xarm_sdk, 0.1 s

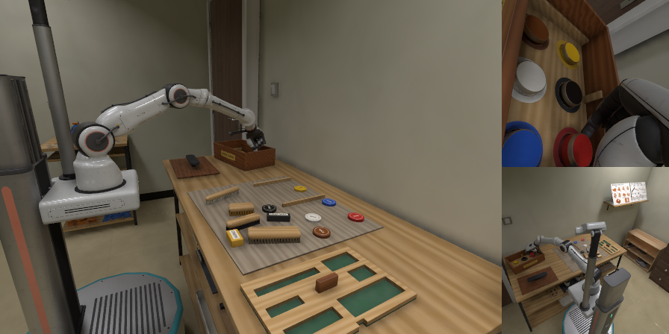R 870 304 51, 33 -14 -93, 38 92 0, 28, tips 21 33 176, 22 100 178, 9 64 89, -14 60 80, -31 59 72. Base. Camera 203 -1056 440, 40 87 -29, 91 -41 1
arm.set_servo_cartesian([870.3, 303.9, 51.1, 179.9, 21.2, 157.5])
arm.set_gripper_position(175)
arm.move_thumb(21.3, 32.6, 176.4)
arm.move_index(21.5, 99.5, 177.9)
arm.move_middle(9.2, 64.3, 89.1)
arm.move_ring(-14.1, 60.1, 79.6)
arm.move_little(-30.8, 58.9, 72.0)
base.move(0.0, 0.0, 0.0)

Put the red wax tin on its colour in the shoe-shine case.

arm.set_servo_cartesian([869.8, 305.7, 50.1, 179.9, 21.1, 157.4])
arm.set_gripper_position(78)
arm.move_thumb(22.3, 47.5, 173.5)
arm.move_index(22.8, 85.6, 175.0)
arm.move_middle(9.2, 64.4, 89.1)
arm.move_ring(-14.6, 60.0, 79.8)
arm.move_little(-30.1, 58.5, 72.5)
